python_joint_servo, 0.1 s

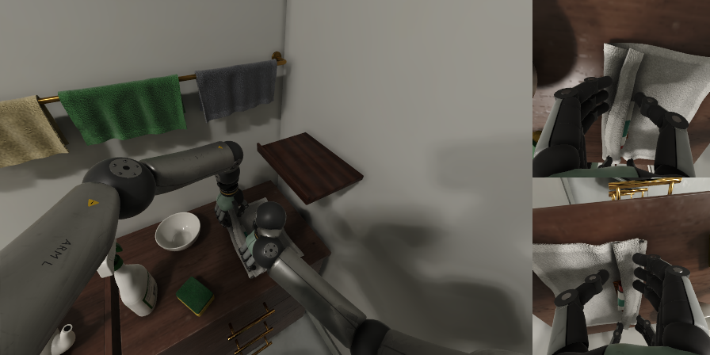R joints 17 4 -42 104 52 -112 -118, 486 -34 49, 10 15 -98, -35 93 10, 36, tips 0 -27 145, 23 25 147, 0 27 147, -23 24 146. L joints 88 -4 -121 45 -65 16 -105, 657 42 50, 5 3 -100, 36 -93 -1, 36, tips 0 28 145, 23 -21 146, 0 -27 146, -23 -25 147. Torso joints 773. Base. Head -8 42. Camera 139 -12 706, 73 -10 -67, -14 -99 0
right.servo_j([0.302, 0.075, -0.726, 1.808, 0.913, -1.947, -2.064])
right.gripper.move(0.036)
right.move_thumb(0.000, -0.027, 0.145)
right.move_index(0.023, 0.025, 0.147)
right.move_middle(0.000, 0.027, 0.147)
right.move_ring(-0.023, 0.024, 0.146)
left.servo_j([1.530, -0.066, -2.107, 0.786, -1.138, 0.272, -1.838])
left.gripper.move(0.036)
left.move_thumb(0.000, 0.028, 0.145)
left.move_index(0.023, -0.021, 0.146)
left.move_middle(0.000, -0.027, 0.146)
left.move_ring(-0.023, -0.025, 0.147)
torso.move(0.773)
base.move(0.000, 0.000, 0.000)
head.move(-0.140, 0.732)

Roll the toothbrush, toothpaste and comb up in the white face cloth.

right.servo_j([0.304, 0.085, -0.724, 1.811, 0.908, -1.945, -2.064])
right.gripper.move(0.041)
right.move_thumb(0.000, -0.030, 0.145)
right.move_index(0.023, 0.028, 0.147)
right.move_middle(0.000, 0.028, 0.147)
right.move_ring(-0.023, 0.028, 0.146)
left.servo_j([1.527, -0.076, -2.107, 0.774, -1.131, 0.272, -1.837])
left.gripper.move(0.041)
left.move_thumb(0.000, 0.030, 0.145)
left.move_index(0.023, -0.028, 0.146)
left.move_middle(0.000, -0.028, 0.147)
left.move_ring(-0.023, -0.028, 0.147)
